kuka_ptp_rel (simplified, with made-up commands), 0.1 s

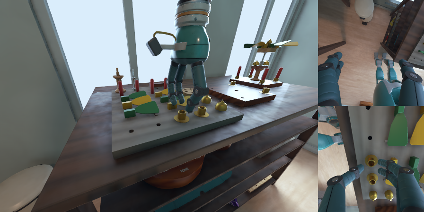R joints 111 90 -90 142 92 -74 89, 335 -237 68, -1 -1 -100, 97 -23 -1, 31, tips 0 -25 146, 12 24 147, -12 24 146. L joints 114 74 -53 98 -71 115 -33, 472 243 299, 0 0 -100, 0 -100 0, 126, tips 0 75 145, 12 -74 147, -12 -74 147. Torso joints 407. Base. Head -35 25. Camera 175 -53 168, 74 -52 -42, -57 -82 0

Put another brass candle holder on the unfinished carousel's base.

R: PTP_REL {A1 -1.18, A2 -0.54, A3 -0.52, A4 -0.14, A5 -1.61, A6 0.74, A7 0.40}
R: GRIP(26.0)
R: SET_thumb({thumb_x 0.0, thumb_y 5.1, thumb_z 0.0})
R: SET_index({index_x 0.0, index_y -6.1, index_z 0.1})
R: SET_middle({middle_x 0.0, middle_y -4.1, middle_z 0.1})
L: PTP_REL {A1 0.01, A2 -0.06, A3 -0.02, A4 -0.07, A5 -0.04, A6 0.01, A7 -0.02}
